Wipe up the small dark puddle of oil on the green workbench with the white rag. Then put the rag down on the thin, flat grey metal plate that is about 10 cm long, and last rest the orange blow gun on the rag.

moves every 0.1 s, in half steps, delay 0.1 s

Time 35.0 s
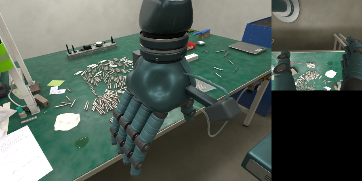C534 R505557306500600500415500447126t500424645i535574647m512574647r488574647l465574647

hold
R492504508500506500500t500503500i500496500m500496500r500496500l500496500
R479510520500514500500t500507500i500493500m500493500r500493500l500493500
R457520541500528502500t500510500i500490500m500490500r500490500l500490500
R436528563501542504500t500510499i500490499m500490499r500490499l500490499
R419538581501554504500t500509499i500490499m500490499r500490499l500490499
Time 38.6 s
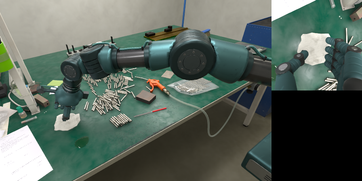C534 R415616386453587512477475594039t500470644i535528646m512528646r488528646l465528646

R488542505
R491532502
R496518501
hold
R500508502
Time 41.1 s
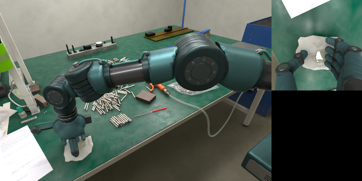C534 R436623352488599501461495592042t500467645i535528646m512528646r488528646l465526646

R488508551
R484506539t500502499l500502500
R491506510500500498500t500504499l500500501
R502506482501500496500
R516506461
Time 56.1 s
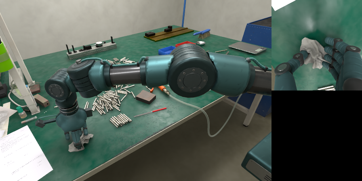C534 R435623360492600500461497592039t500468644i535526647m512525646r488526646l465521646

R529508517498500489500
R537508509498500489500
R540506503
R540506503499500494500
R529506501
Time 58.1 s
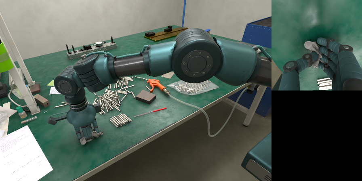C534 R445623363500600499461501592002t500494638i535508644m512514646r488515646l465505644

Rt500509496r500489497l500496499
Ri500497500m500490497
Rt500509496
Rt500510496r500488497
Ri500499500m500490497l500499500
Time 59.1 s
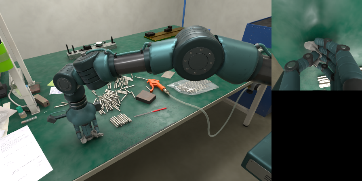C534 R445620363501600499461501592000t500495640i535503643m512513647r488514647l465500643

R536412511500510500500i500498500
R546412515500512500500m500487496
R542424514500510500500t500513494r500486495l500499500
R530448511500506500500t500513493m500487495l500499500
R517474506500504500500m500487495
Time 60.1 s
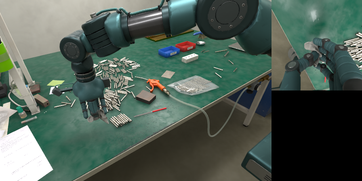C534 R456598367500600500469500595000t500495641i535500643m512513648r488513648l465497643

hold
Rl500499500
hold
hold
hold
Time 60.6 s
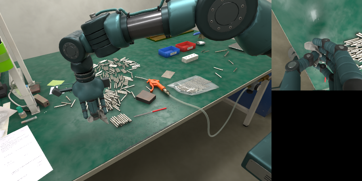C534 R456598367500600500469500595000t500495641i535499642m512513648r488513648l465496643

hold
hold
hold
hold
hold
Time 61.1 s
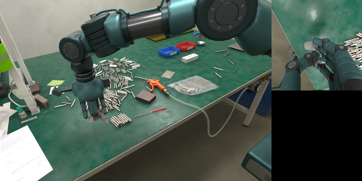C534 R455598367500600500469500595000t500495641i535499642m512513648r488513648l465496643

R512498517500506500500
R528496538500516500500
R551492572500530500500
R567490596500538500500
R581488618500546500500
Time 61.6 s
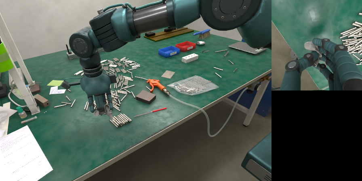C534 R464597379500600500486500599000t500495641i535499642m512513648r488513648l465496643

R586490623500550500500
R586492623500552500500
R587492626500552500500
R586494623500550498500
R588496624500550498500
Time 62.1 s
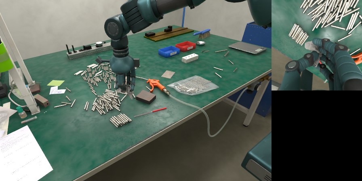C534 R483595406500600499525501597000t500495641i535499642m512512648r488513648l465496643

R586498623500550498500
R586500623500550500500
R586502623500550500500
R588504624502550500500
R587508626502550499500
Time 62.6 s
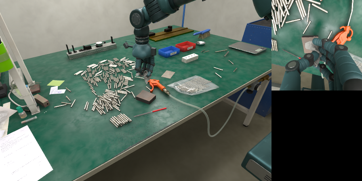C534 R504595437500600499563501578000t500496640i535499642m512512648r488513648l465496643

R586508623500550498500
R583512618500548498500
R576512611500546500500
R558510586500536500500
R541508561500524500500
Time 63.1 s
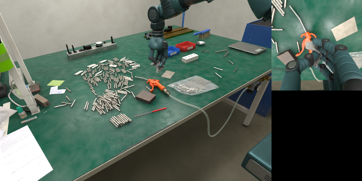C534 R524598466500600499589501546000t500496640i535499642m512512648r488513648l465496643

R520502529502512500500
hold
hold
hold
hold
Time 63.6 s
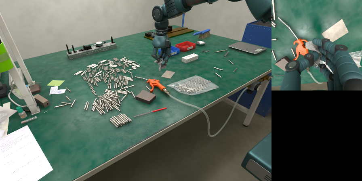C534 R527598472499600500592501539000t500496640i535499642m512512648r488513648l465496643

hold
hold
hold
hold
R506506508500506500500
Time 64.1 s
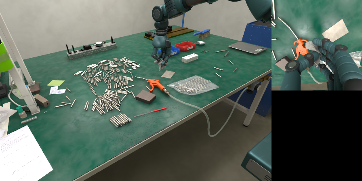C534 R527598472500600500592500539000t500496640i535499642m512512648r488513648l465496643

R519510517500512500500
R535518533500522500500
R549524543500530500500
R554534548500534500500
R551540545500530500500
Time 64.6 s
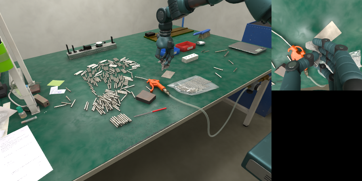C534 R535602479500600500597500524000t500496640i535499642m512512648r488513648l465496643

R539550536500524498500
R525556523500516498500
R510554509500508500500t500513493
R507550506
R501542502
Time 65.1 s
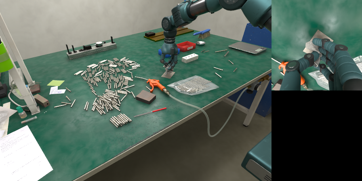C534 R542614485500600500600500509000t500497640i535499642m512512648r488513648l465496643

R500536500
R500520498
R500508500
hold
hold
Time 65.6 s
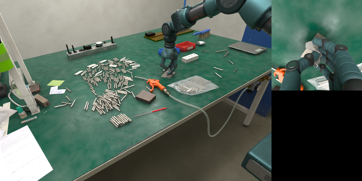C534 R542620485500600500600500509000t500497640i535499642m512512648r488513648l465496643

hold
hold
hold
R502500500
hold
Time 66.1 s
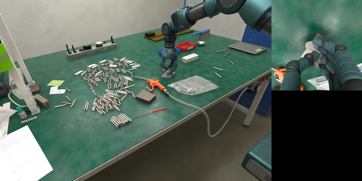C534 R542620485500600500600500509000t500497640i535499642m512512648r488513648l465496643

hold
hold
R500498500m500486494
R500496500t500503498i500507502m500493496r500492496l500508502
R500494500t500486503i500516503m500507498r500505498l500521504
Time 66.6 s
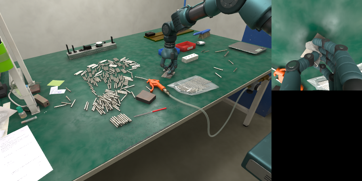C534 R542620485500600500600500509000t500496640i535500643m512513648r488514648l465497643

R500490500t500474505i500528504m500515499r500512499l500526504
R500480500t500472504m500514499r500514499l500520502
R500466500i500516501m500512500r500513500l500515500
R500442500t500488501m500506500r500507500l500510500
R497424495r500503500l500507500
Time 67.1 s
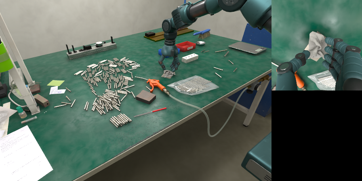C534 R542613485500600500600500509039t500471644i535528647m512528647r488528647l465525646

R490414483500496500500t500498500
R477416466500490500500
R464438442500484500500
R455464423498480500500
R448486409498478500500
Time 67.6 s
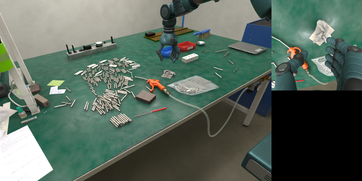C534 R537597477500600500599500516042t500469644i535529646m512529647r488529647l465529647

R446496407500476500500
R444502406500476500500
R449504414500478500500
R457504430500482500500
R470502452500486500500
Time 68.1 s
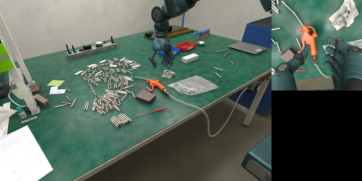C534 R524596455500600500594500535042t500469644i535529646m512529647r488529647l465529647

R485500476
hold
hold
hold
R500500500
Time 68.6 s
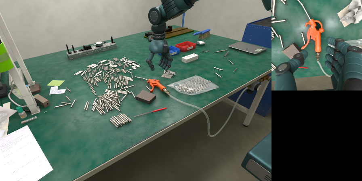C534 R522596450500600500592500539042t500469644i535529646m512529647r488529647l465529647

hold
R503508497
R506520491
R510540482500498500500
R515560473
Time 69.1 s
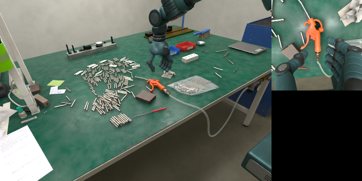C534 R523600449500600500592500539042t500469644i535529646m512529647r488529647l465529647

R518576467
R515578473500498500500
R509570480
R505560489
R503548495
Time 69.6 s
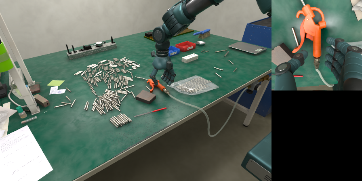C534 R526618443500600500591500541042t500469644i535529646m512529647r488529647l465529647

R502538499
R500526498
R500512500
hold
hold
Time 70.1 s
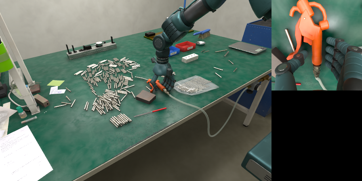C534 R526623443500600500591500541042t500469644i535529646m512529647r488529647l465529647

hold
Rt500504500i500497500m500497500r500496500l500497500
Rt500505500i500495500m500495500r500495500l500495500
Rt500505500m500495500r500495500
Rt500505500i500495500m500495500r500495500l500495500
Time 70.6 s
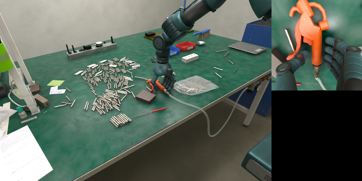C534 R526623443500600500591500541034t500472644i535525646m512525647r488525647l465525647

Rt500505500i500495500m500495500r500495500l500495500
Rt500505500i500495500m500495500r500495500l500495500
Rt500505500i500495500m500495500r500495500l500495500
Rt500505500i500495500m500495500r500495500l500495500
Rt500505500i500495500m500495500r500495500l500495500
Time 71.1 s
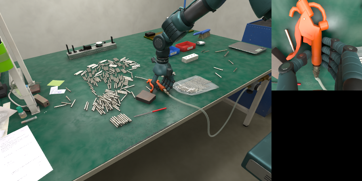C534 R526623443500600500591500541023t500478644i535519646m512519647r488519647l465519647

Rt500501500i500495500m500495500r500500499l500495500
Ri500499500m500498500l500495500
Rt500501500r500499500l500499500
Rt500511497i500497499m500497499r500495500l500498499
Rt500520492i500493497m500493497r500491498l500494497
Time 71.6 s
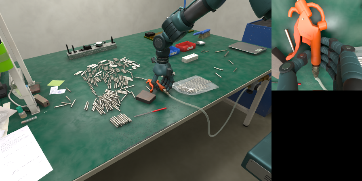C534 R526623443500600500591500541021t500478645i535516647m512516647r488518647l465515647

Rt500526488i500490496m500490496r500489496l500491496
hold
R500488502t500524489r500489496l500491497
R499468504
R500438508
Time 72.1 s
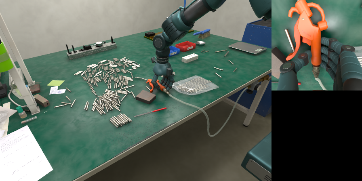C534 R526622443500600500591500541017t500480644i535515646m512515646r488517647l465514646

R503406513
R504390528500502500500
R507390549500504500500
R511416575500508500500
R514450596500510500500
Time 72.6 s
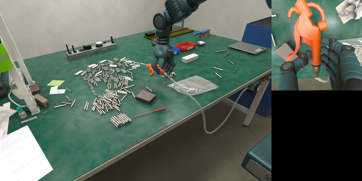C534 R527599450500600500592500539017t500480644i535515646m512515646r488517647l465515646

R514482596498510500500
R512498579498508500500
R506504551500506500500
R503504523
hold
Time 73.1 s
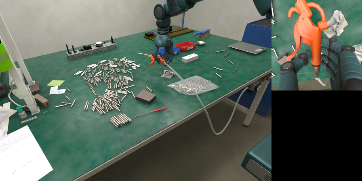C534 R529596469500600499594500533017t500480644i535515646m512515646r488517647l465514646

hold
hold
hold
hold
R513504505
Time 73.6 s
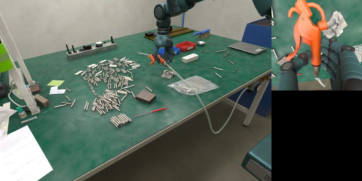C534 R530596469500600500595500533017t500480644i535515646m512515646r488517647l465514646

R530512511
R553524519
R565532522
R573540524
R563546521
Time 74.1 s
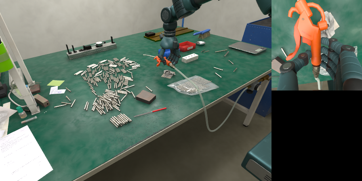C534 R540601472500600499595500533017t500480644i535515646m512515646r488517647l465514646

R544554515
R527560508
R510560502
R506556501
R500544500
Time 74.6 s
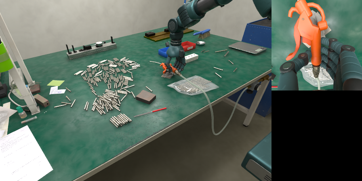C534 R548615475500600499594500533017t500480644i535515646m512515646r488517647l465514646

R500532500
R500516500
hold
R500500500
hold
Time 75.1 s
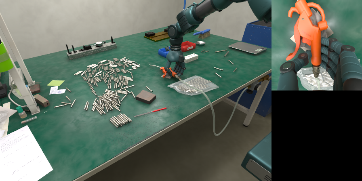C534 R548621475500600500595500533017t500480644i535515646m512515646r488517647l465514646

hold
R498500500t500512496i500496499m500495498r500494498l500495498
R496500499t500499500i500499500m500499500r500499500l500499500
R494500499i500501500m500501500r500501500l500501500
R494496499
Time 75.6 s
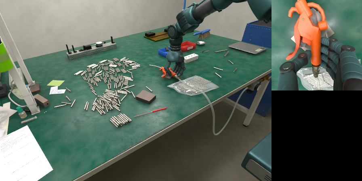C534 R548621475500600500595500533020t500478645i535516646m512516647r488517647l465515647

R496486499t500500499i500501500m500501500r500501500l500502500
R498470500i500501500m500501500r500501500
R500454502t500496500i500505500m500505500r500506500l500505500
R499442504t500492500i500509500m500510500r500509500l500510500
R499428512t500491500i500511500m500511500r500510500l500512500
